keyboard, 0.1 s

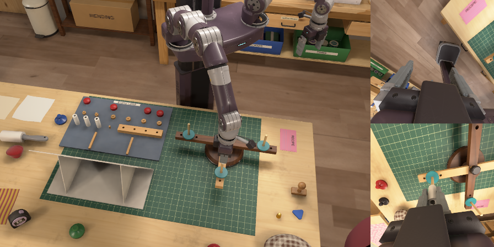R 141 1105 714, -1 100 1, 19 0 98, 21. L 552 998 1222, 0 100 0, -91 0 -42, 94. Base. Camera 1311, -1 78 62, 100 1 0

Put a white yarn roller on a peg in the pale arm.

R> a2 f4 w1 x21
